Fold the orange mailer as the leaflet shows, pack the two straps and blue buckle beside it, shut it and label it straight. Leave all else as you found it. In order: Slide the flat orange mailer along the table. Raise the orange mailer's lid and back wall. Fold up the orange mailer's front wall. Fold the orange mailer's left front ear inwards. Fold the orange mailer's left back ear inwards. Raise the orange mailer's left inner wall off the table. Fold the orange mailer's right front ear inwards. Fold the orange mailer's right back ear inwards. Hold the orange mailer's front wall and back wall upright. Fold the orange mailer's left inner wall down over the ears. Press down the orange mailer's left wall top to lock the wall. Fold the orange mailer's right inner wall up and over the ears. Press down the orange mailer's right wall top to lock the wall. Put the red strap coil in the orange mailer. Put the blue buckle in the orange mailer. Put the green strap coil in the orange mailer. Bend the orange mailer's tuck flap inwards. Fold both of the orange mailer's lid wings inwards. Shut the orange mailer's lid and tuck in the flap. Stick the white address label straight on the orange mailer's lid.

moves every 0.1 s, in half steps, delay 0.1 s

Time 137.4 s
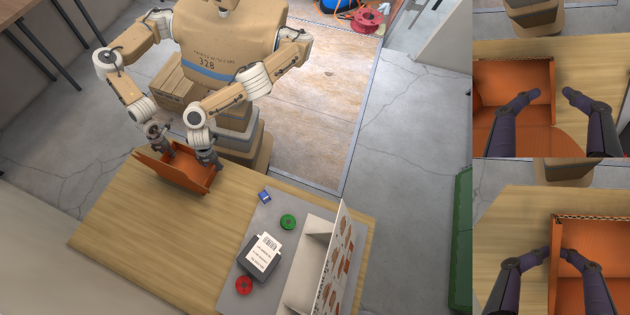C564 R415735371503600498591497458003t500492642i500511641e386644413 L467719348501600499591499458035t500526646i500475646e510635380

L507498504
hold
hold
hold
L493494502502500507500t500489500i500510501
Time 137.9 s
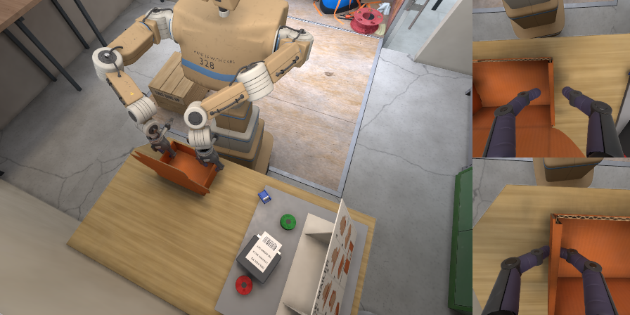C564 R415735371503600498591497458003t500492642i500511641e386644413 L467719348500600500591500458035t500526646i500475646e511634380

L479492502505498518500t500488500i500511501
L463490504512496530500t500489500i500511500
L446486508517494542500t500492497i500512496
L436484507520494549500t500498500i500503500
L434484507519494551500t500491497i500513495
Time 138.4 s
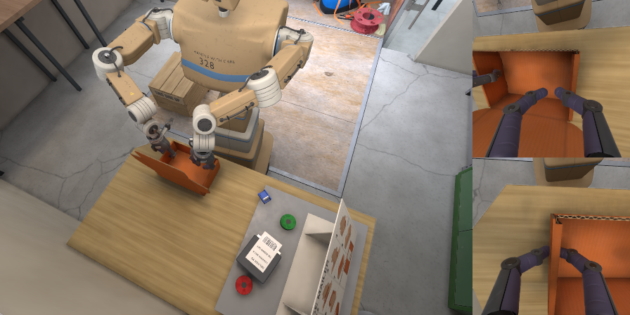C564 R415735371503600498591497458003t500492642i500511641e386644413 L452716349466593512586536465007t500512645i500489646e520638374

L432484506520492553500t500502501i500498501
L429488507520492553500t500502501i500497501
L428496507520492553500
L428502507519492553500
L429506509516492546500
